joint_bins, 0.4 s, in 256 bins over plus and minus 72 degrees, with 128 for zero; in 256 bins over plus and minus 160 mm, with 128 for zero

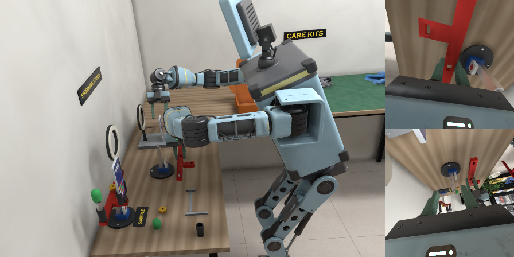R joints 89 41 -51 78 -78 87 -58, 582 -204 1011, 0 65 -76, -100 0 -1, 52. L joints 113 10 -104 87 -89 75 -13, 482 -9 888, 0 -1 -100, 100 0 0, 26. Torso joints 440. Base. Camera 342 1261 1703, 5 -88 -47, -100 -1 -9

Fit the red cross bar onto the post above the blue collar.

128 128 128 128 128 128 128 121 137 124 137 111 138 140 114 1 128 128 128 128
